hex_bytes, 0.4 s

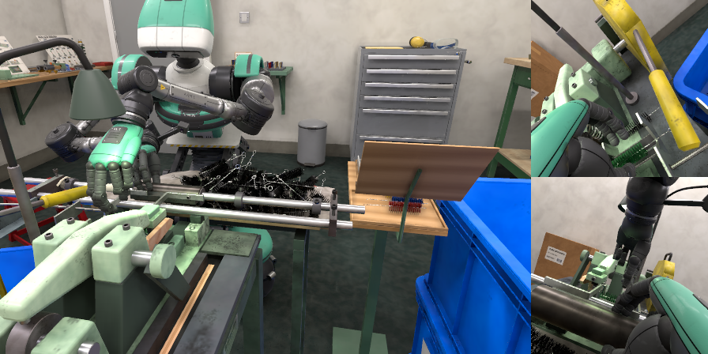R -259 326 707, 30 71 -64, -16 -62 -76, 42, tips 15 20 124, 24 73 125, 7 79 124, -10 41 61, -21 40 55. L -277 284 569, 0 100 0, 21 0 98, 29, tips 15 -25 124, 24 -69 125, 6 -69 125, -10 -40 66, -22 -39 59. Base. Camera 1092, 0 39 92, 100 1 0

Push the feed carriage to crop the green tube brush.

86C7FF831800800800B8A800800800800800800800800800800800800800800800800800800800800800B43800800800800800800800800800800800800800800800800800800
